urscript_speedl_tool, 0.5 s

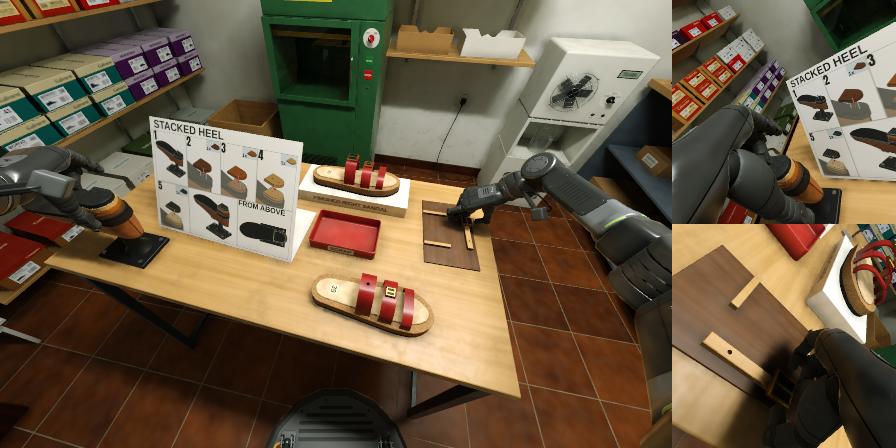R 378 540 488, 7 99 13, -98 5 21, 26, tips 16 18 106, 16 76 108, 6 43 74, -10 41 66, -22 39 59. L -408 281 316, -11 92 38, 23 40 -89, 63, tips 15 7 124, 15 -100 126, 7 -43 74, -10 -40 66, -22 -39 59. Base. Head 0 46. Camera 555, 0 75 66, 100 0 0

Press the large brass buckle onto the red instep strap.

speedl(in_tool([0.000, -0.001, 0.001, 0.00, 0.00, 0.00]), a=5) # right
rq_move(218) # right
set_thumb([0.002, 0.019, -0.001]) # right
set_index([0.001, -0.022, 0.001]) # right
set_middle([0.000, 0.000, 0.000]) # right
set_ring([0.000, 0.000, 0.000]) # right
set_little([0.000, 0.000, 0.000]) # right
speedl(in_tool([0.000, 0.000, 0.000, 0.00, 0.00, 0.00]), a=5) # left
rq_move(88) # left
set_thumb([0.000, 0.000, 0.000]) # left
set_index([0.000, 0.000, 0.000]) # left
set_middle([0.000, 0.000, 0.000]) # left
set_ring([0.000, 0.000, 0.000]) # left
set_little([0.000, 0.000, 0.000]) # left
set_base([0.000, 0.000, 0.000])
set_head([0.00, 0.00])
